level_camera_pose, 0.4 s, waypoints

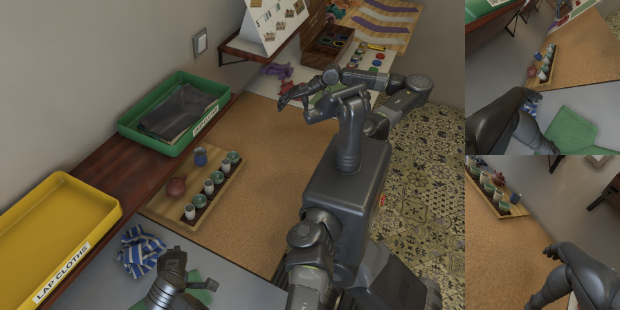R 257 922 1152, -10 99 2, -98 -11 15, 96, tips 15 -12 123, 21 105 124, 4 106 126, -13 106 122, -27 101 104. L -143 922 424, -1 99 10, 8 10 -99, 96, tips 15 11 123, 21 -104 125, 4 -106 125, -12 -106 122, -28 -104 103. Base. Camera 1047, 0 72 70, 100 0 0
R564731538490599502402489515096t500500500i500500500m500500500r500500500l500500500 L464731356499599510508510401096t500500500i500500500m500500500r500500500l500500500 B500500500

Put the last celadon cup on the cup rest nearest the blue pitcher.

R565731539490599502402489514096i500501501r500499500l499503498 Li500498499l500499499
